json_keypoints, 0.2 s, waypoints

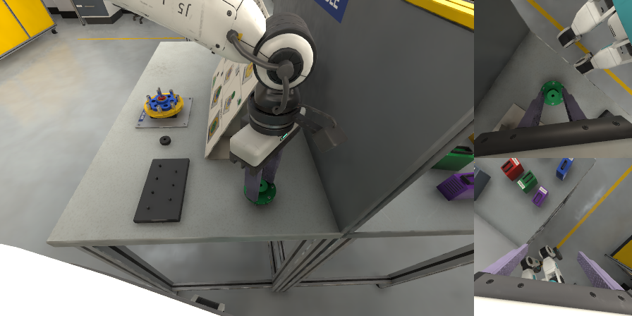R 310 -340 230, 0 0 -100, -64 -77 0, 128. L 374 34 39, 0 0 -100, -90 43 0, 46. Base. Head 15 49. Camera 145 21 387, 63 17 -76, 27 -96 0
{"right": {"points": [309.4, -340.0, 349.6, 357.2, -283.1, 229.8, 262.3, -396.7, 229.4]}, "left": {"points": [374.4, 33.7, 159.0, 344.8, 47.9, 39.0, 404.1, 19.8, 39.0]}, "base": [0.0, 0.0, 0.000], "head": [0.269, 0.862]}

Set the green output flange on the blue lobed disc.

{"right": {"points": [310.2, -340.1, 349.3, 356.6, -282.5, 229.3, 262.9, -397.1, 229.4]}, "left": {"points": [374.2, 33.5, 159.9, 362.7, 39.1, 39.9, 385.9, 28.0, 39.9]}, "base": [-0.8, 0.2, 0.000], "head": [0.269, 0.858]}
